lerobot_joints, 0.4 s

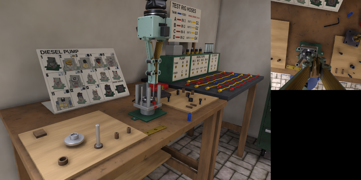R joints 10 22 123 0 36 -11, 614 -103 142, 0 0 -100, 3 -100 0, 3. Torso joints 50. Camera 141 435 283, 71 -65 -26, -68 -74 1
{"j1.pos": 10.0, "j2.pos": 21.7, "j3.pos": 122.6, "j4.pos": -0.1, "j5.pos": 35.7, "j6.pos": -11.4, "grip.pos": 2, "t1.pos": 50.0}

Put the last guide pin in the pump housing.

{"j1.pos": 10.0, "j2.pos": 22.4, "j3.pos": 123.0, "j4.pos": -0.1, "j5.pos": 34.6, "j6.pos": -11.4, "grip.pos": 0, "t1.pos": 49.9}
